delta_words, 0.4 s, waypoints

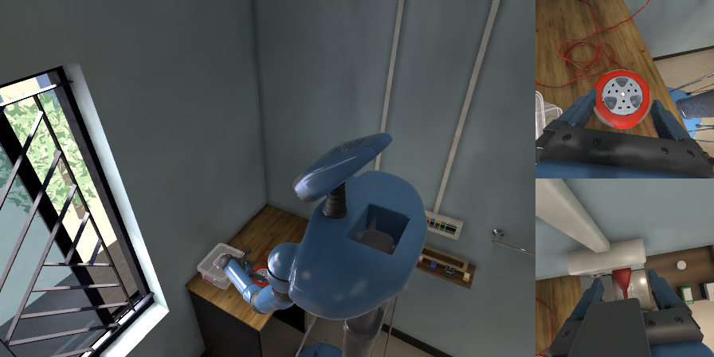R 488 1317 1449, 27 87 42, 83 0 -55, 80. L -139 1468 1231, 59 73 34, 50 0 -86, 94. Base. Camera 1571, -3 58 81, 100 6 0

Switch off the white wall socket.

R right 7 up 1 away 10 tipaway 0 L right 0 B500501500
